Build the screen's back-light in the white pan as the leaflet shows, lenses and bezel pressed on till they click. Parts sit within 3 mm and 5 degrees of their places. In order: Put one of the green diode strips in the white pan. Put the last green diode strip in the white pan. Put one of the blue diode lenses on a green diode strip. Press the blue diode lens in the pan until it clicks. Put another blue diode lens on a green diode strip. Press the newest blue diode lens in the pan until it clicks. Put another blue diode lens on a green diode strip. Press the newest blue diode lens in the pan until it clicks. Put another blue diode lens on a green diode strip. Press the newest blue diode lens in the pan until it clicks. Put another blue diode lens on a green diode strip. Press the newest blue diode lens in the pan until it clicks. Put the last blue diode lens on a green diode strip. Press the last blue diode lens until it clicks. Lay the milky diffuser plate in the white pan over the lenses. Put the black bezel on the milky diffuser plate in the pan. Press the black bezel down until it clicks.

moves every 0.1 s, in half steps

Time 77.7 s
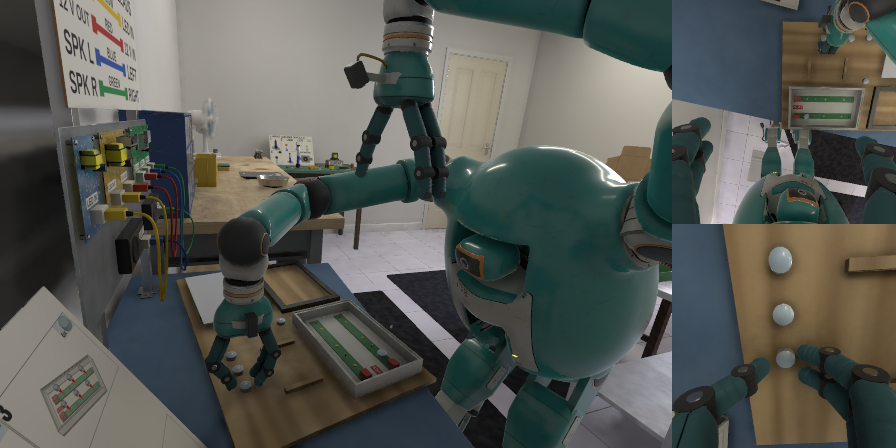C516 R466602372500600500586500552024t500479646i512520647m488520647e485543445 L516516367500600500451501587126t500575645i512426647m488426647e570481321

R499514502
R500508500
R500504500
hold
hold
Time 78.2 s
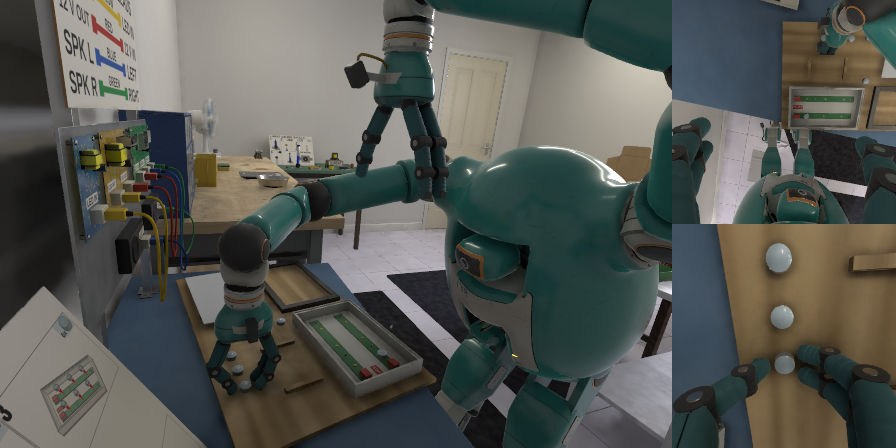C516 R466604372500600500586500552024t500479646i512520647m488520647e485544445 L516516367500600500451501587126t500575645i512426647m488426647e570481321

Rt500505500i500495500m500495500
hold
Rt500505500i500495500
Rt500505500i500495500m500494500
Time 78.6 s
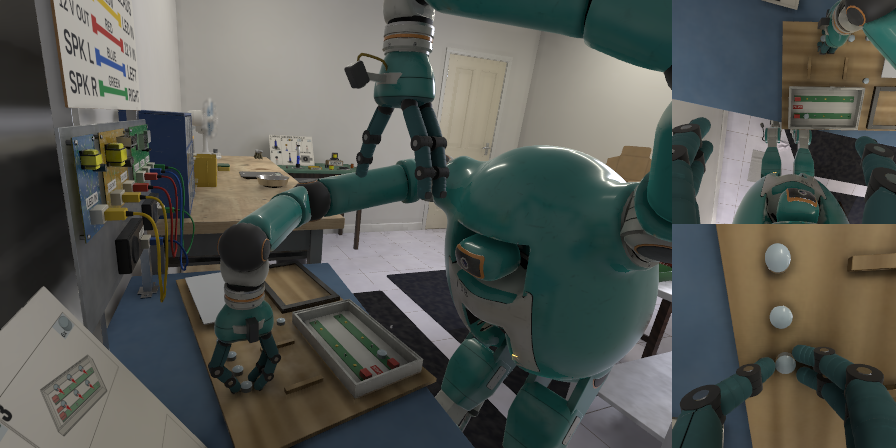C516 R466604372500600500586500552016t500484646i512515647m488519647e485544445 L516516367500600500451501587126t500575645i512426647m488426647e570481321

Rt500505500i500495500m500493499
Rt500505500i500495500
Rt500500499i500499500m500492499
Rt500502499i500498499m500498499
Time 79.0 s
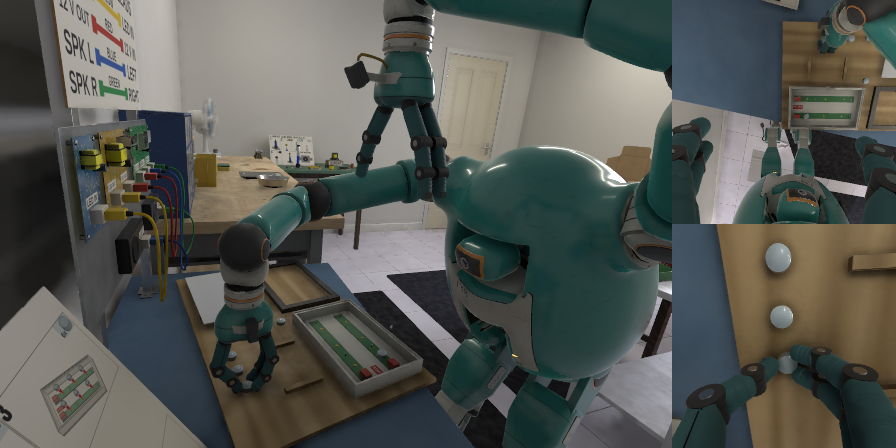C516 R466604372500600500586500552011t500486646i512513647m488514647e485544445 L516516367500600500451501587126t500575645i512426647m488426647e570481321

Rm500499499
hold
R498496499
R500482500
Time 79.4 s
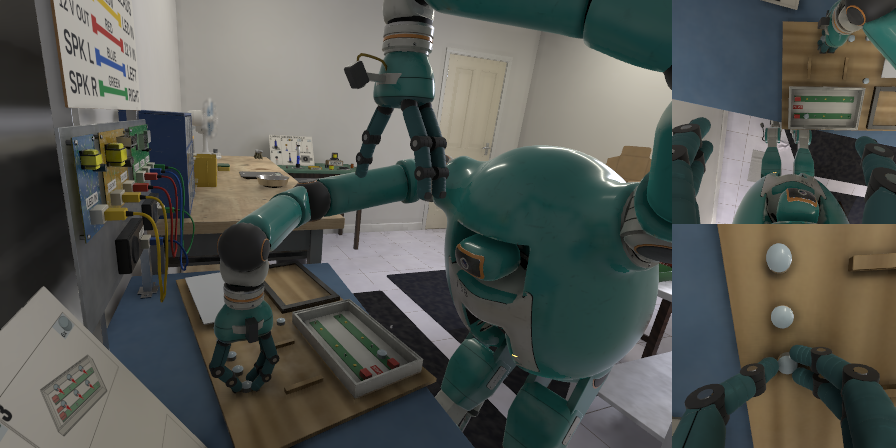C516 R466603372500600500586500552011t500486645i512513647m488515647e485544445 L516516367500600500451501587126t500575645i512426647m488426647e570481321

R504466501
R513456504
R538460512
R568474523e487488534
